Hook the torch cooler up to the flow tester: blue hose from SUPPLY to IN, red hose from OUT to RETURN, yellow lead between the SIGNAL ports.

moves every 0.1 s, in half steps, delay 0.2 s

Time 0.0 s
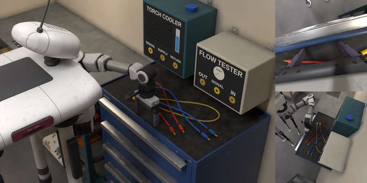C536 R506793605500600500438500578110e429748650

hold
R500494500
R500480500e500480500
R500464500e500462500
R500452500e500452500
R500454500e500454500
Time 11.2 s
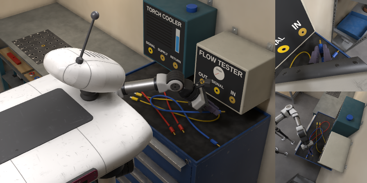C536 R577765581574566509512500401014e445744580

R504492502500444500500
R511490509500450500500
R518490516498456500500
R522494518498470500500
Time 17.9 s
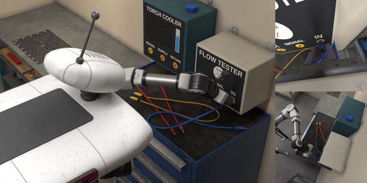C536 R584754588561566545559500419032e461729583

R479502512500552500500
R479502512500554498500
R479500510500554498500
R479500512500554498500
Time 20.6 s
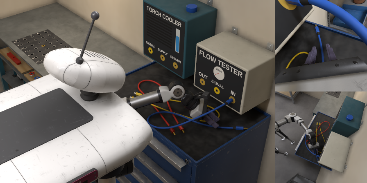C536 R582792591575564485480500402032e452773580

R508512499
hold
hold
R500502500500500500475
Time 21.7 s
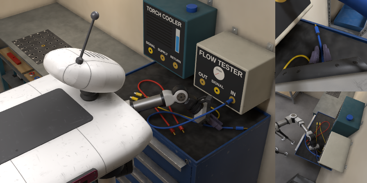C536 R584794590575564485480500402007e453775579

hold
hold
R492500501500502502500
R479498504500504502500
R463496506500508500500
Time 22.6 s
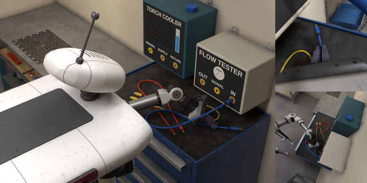C536 R576794591573565479472500404007e448776577

R445498502500530500500
R445498502500530500500
R450500501500530500500
R464504500498522500500
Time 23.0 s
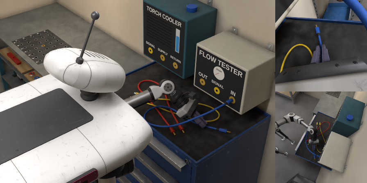C536 R564793592567564464453500412007e445777576

R480508502498512500525
R492508501500506502500
hold
hold
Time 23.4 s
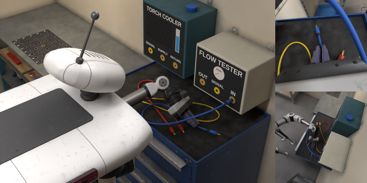C536 R558794592562564455441500419007e445778575

hold
hold
hold
hold
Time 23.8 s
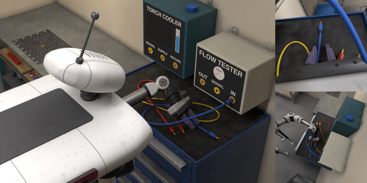C536 R558795592561565455441500419032e445777576

hold
hold
hold
hold
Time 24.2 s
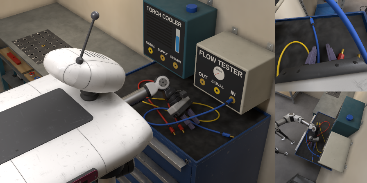C536 R558795592561565455441500419032e445777576

hold
hold
R512500497500494500493
R527498495500486498500
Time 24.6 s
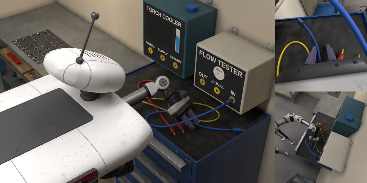C536 R558794592561565455441500419032e445777576

R547498493500478498500
R561498492500470500500
R567500491500470500500
R565500491500474500500
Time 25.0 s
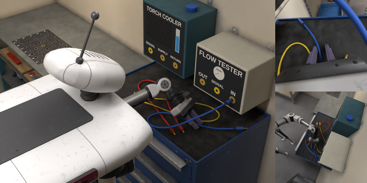C536 R565794591567564462450500413025e447777576

R563500493500476498500
R559500494500480498500
R549500495500484500500
R535500496500488500500
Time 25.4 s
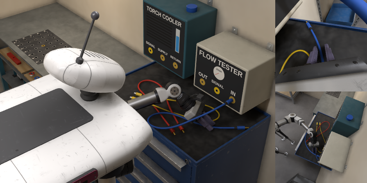C536 R578794590573564475468500405025e452775579

R519500496
hold
hold
R500500502500500500482
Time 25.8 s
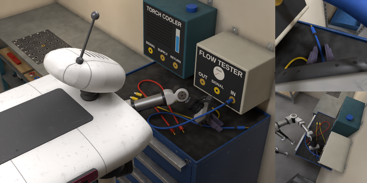C536 R585794589574564480474500403025e455774580

hold
hold
hold
hold
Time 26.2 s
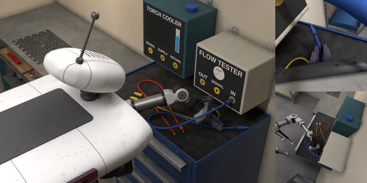C536 R585794589574564480474500403007e455774580

hold
R490498503500504500497
R477498506500506500500
R459496510500512500500
R447496510500520500500
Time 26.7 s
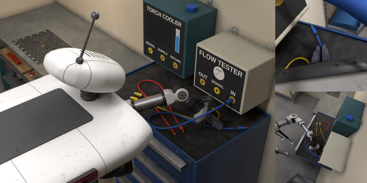C536 R583794589574564479472500404007e453774580

R445498506500528500500
R450500499500532500500
R455498491500536500500
R455498489500536500500
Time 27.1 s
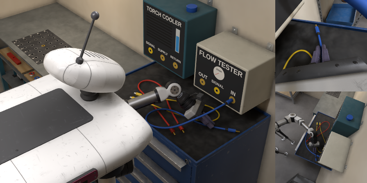C536 R573794591570564468458500409007e450776578

R459500488500536500500
R461500486500536500500
R468502482500534500500
R474502479500532502500
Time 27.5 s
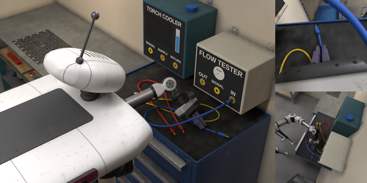C536 R564793588559564451436500423007e450777578

R478504478500530502500
R480504478500528500500
R484502482500522500500
R489502489500514500500
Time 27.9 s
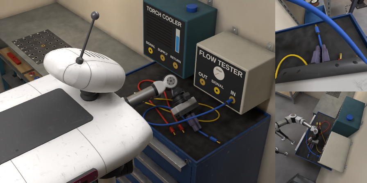C536 R558794584547564439421500439007e453776579

R495502493500508502500
R498500496500504502500
hold
R498500500
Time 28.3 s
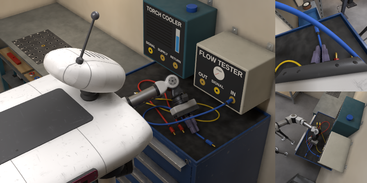C536 R557794582540564435415500447007e454776579

hold
hold
hold
R501500494
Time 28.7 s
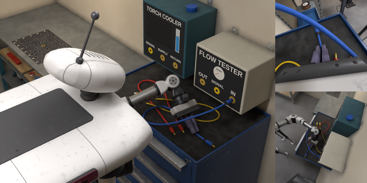C536 R556794581540564435415500447007e454776579

R501500490500500498517
R501502492
hold
hold
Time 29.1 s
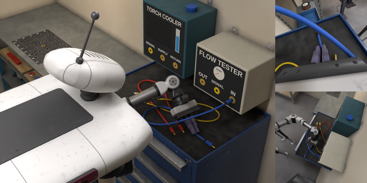C536 R556794580541564435415500447011e454776579

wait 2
R500500498
R507500493500496500500
R516500486500490500500
R527500477500484500500
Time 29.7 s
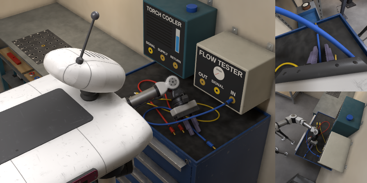C536 R557794580541564435415500447024e453777579

R533500469500480500500
R538502468500478500500
R535500474500478500500
R526500481500482500500
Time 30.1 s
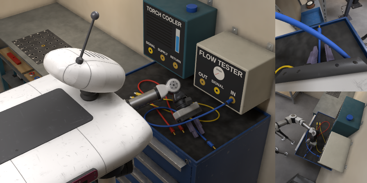C536 R562794575548564440422500437024e452778578

R520502486500488498500
R511500495500492498500
R506500497
hold
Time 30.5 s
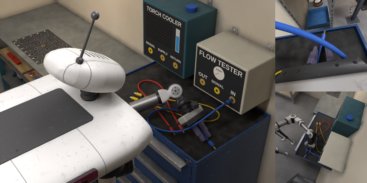C536 R567794571555564446429501429024e451779577

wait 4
R500500500500500500510
hold
hold
hold
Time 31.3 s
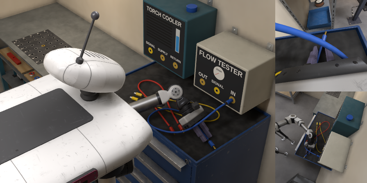C536 R568794571555564447430501429024e451779577

hold
hold
R502500496
R505500488500500502500
R510500479500504502500
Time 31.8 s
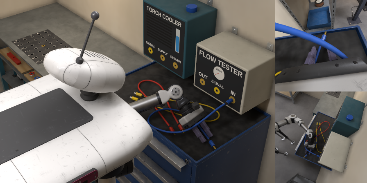C536 R568794571555564447430501429034e451779577

R513500471500506502500
R513502473500508500500
R510502479500506500500
R508500485500504500500
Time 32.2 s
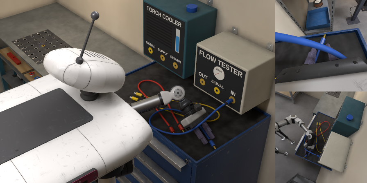C536 R570794567553565445428500431034e454779578

R505500490500504500500
R502500496
hold
hold
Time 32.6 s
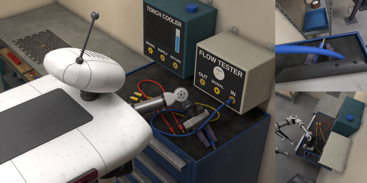C536 R571794564551565443425500433034e456779579

hold
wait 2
R500500498500506500500
R500500498500514500500
R500500498500524500500
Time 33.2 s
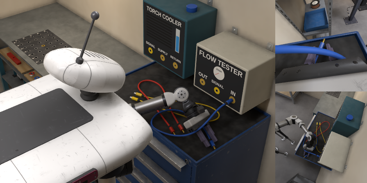C536 R571794564551564443425500434034e456779579

R500502498500530500500
R500502496500526500500
R500502498500518500500
R500502500500510500500
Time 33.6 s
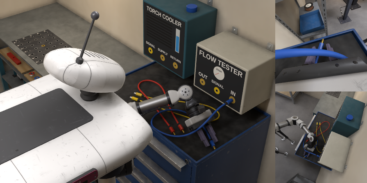C536 R571794563540564434415500448034e463777581

hold
hold
R500502500500500500466
hold
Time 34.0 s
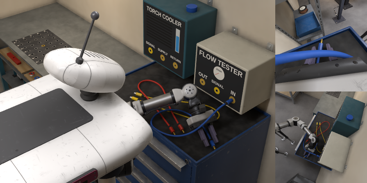C536 R571794563536564432411500454034e465777581

hold
hold
hold
hold
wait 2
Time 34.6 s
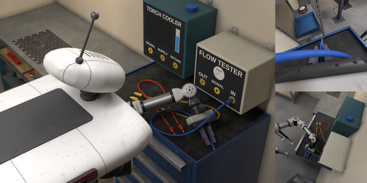C536 R571794564535564432411500454014e465777581

R497498506500496500500
R488494519502492500500
R473486545502486500500
R459480566500480500500
R447480581500474500500
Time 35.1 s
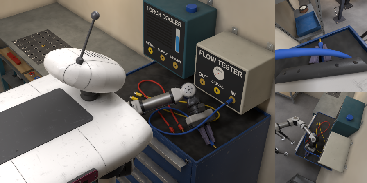C536 R569794566538565434413500451014e461776581

R440482588500468500500
R436478590500464500500
R436470590500464500500
R442456586502466500500
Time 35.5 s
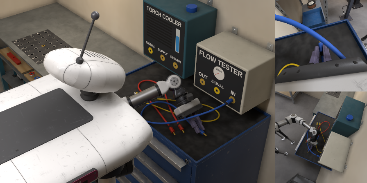C536 R558790584550564442425500434014e448775578

R449444583502466500500
R453434579500468500500
R457428578500468500500
R460426576500470500500e474448497
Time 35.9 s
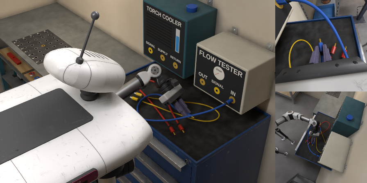C536 R546780601563565457443501418014e439769576

R458426574500468500500
R453432577500464500500
R453440581500460500500
R451458585500452498500
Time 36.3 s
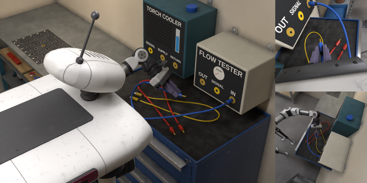C536 R537764617571565472464500407014e434758575

R449476583500446498500
R447488581500444500500
R449494579500444500500
R449498579500444500500
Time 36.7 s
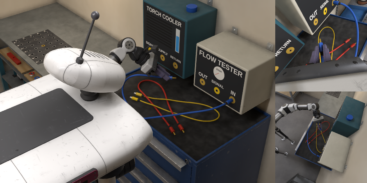C536 R527757635577564498498500400014e428754571

R449498579500442500500
R449496577500442500500
R456500576500446498500
R478514574502456500500
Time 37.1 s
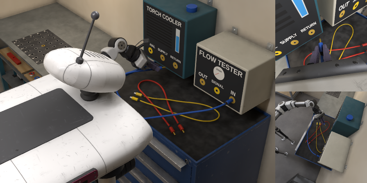C536 R516756652571564529538500407014e422749567

R503528569502468500500
R519528548500482500500
R519522526
R513512511
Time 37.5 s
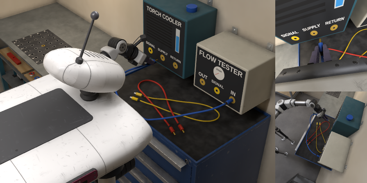C536 R512759666560564548562500422014e425746569

R508508505
hold
hold
hold
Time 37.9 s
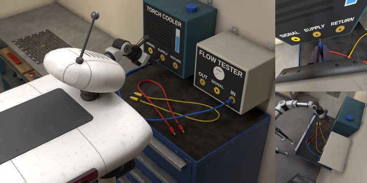C536 R515761669560564548563500422014e427747571

hold
hold
hold
R503500510498498504500
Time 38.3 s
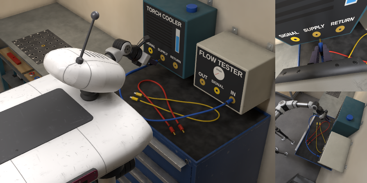C536 R515761669560564548563500422014e427747571

R508500521495496508500
R512500523495496508500
R512500521495498506500
R512500517498498504500
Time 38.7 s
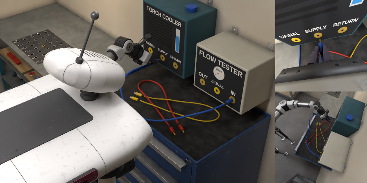C536 R516761672556567548564500424014e431744573

R513500513
R511500509
R507498507
hold
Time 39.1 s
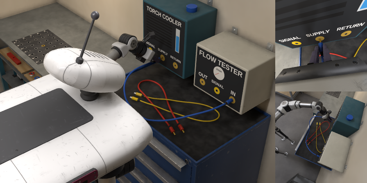C536 R518761675555569547565500424014e435743576

hold
hold
R509498507
R519500514
R524500519
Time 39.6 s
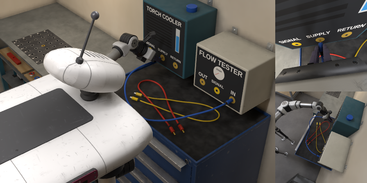C536 R519761675555569547565500424014e436742576

R524500519
R524500519
R520500516
R513500511
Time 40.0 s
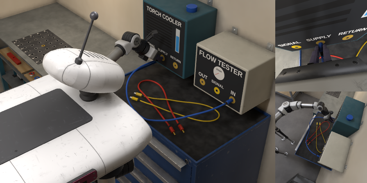C536 R521761677554571546565500424014e440742578

R507500507
R502500500
R496498498
R496498496
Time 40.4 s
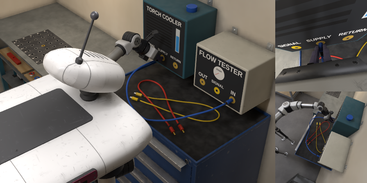C536 R521761677554570547565500424014e439742578

hold
hold
R500498498
hold
hold
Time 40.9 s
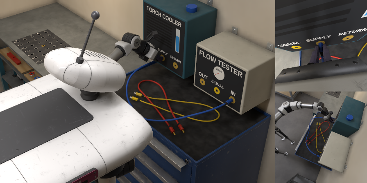C536 R521761677555569548565501424014e438742577

hold
R500500500
hold
hold
hold
R500500500500500500518
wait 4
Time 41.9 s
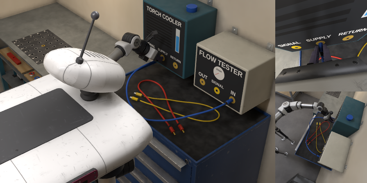C536 R521761677555569548565501424029e438742577

hold
R491490491
R480480482500502500500
R468466462500508500500
R468460444498516500500
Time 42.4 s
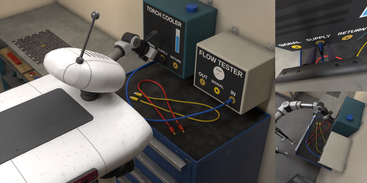C536 R520759675555569547565501424032e436742576

R485470430500532500500
R509486420500546500500
R521498418500554500500
R525500418500556500500
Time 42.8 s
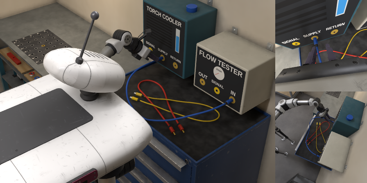C536 R516753662563569535548501412032e429743572

R525500418500556500500
R525500416498558500500
R525500416498558500500
R525500416500556500500
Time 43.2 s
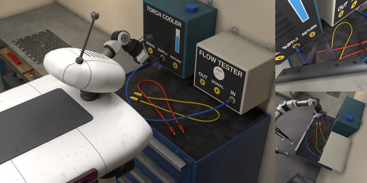C536 R521753645572569508511501401032e430747573

R525500416500556500500
R525500418498556500500
R525500418498556500500
R525500418500556500500
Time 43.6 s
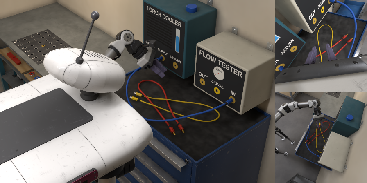C536 R526753628570569480472500404032e434750575

R525498416500556500500
R523498418498556500500
R522500424498552500500
R519502434500546500500e529486513
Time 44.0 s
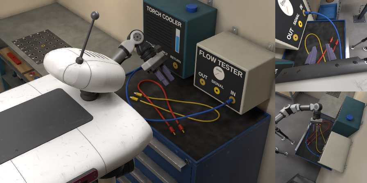C536 R531753611557568454437500423032e441751579

R513500451500532500500e515478508
R507498471500520500500e510480505
R503500486500510500500
R503502494
